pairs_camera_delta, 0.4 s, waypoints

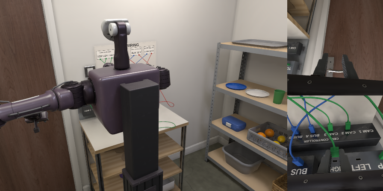R -320 4 1592, -24 63 74, -88 19 -44, 17. L -622 155 1238, -20 34 92, -96 13 -26, 31. Base. Camera 792, -2 -93 -36

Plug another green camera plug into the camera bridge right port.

R: position x=-1 y=-1 z=+4 rotation rx=+0.0 ry=-0.4 rz=-0.1 grip=-17 | L: position x=-1 y=+0 z=+0 | base forward=+0 left=+0 turn_left=+0.0
